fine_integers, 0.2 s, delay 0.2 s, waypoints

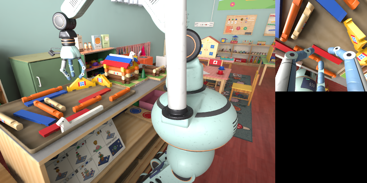R 467 155 957, -2 0 -100, 9 -100 0, 43, tips 0 -30 147, 26 15 147, -26 15 147. Base. Camera -218 603 1197, 51 -76 -40, -83 -56 1
46699,15482,95717,31344,1376,-255,4335,0,-2952,14665,2610,1469,14671,-2559,1479,14652,0,0,0

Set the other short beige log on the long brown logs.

47546,20534,93651,31441,-98,-159,4317,0,-2945,14667,2602,1455,14674,-2641,1542,14658,-46,56,1
